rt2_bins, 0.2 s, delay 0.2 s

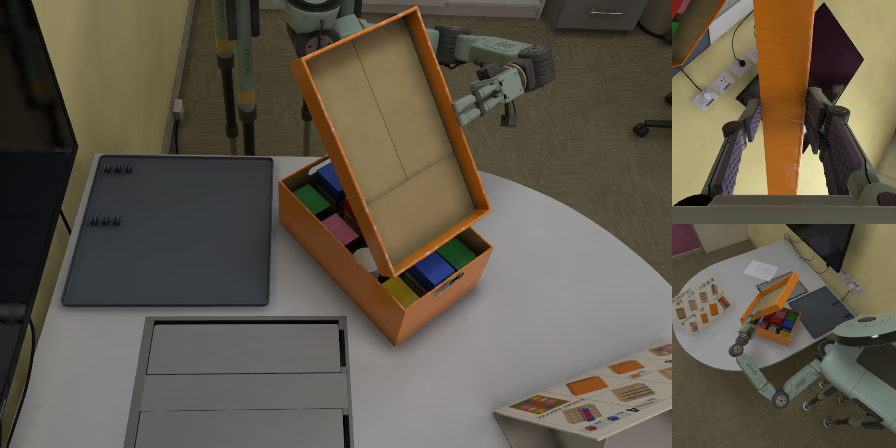R 679 105 333, 30 -96 -1, 70 21 68, 46. Base. Camera 1389 -469 1098, -55 28 -79, 37 93 6

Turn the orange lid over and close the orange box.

0 128 128 137 119 156 126 177 128 128 128
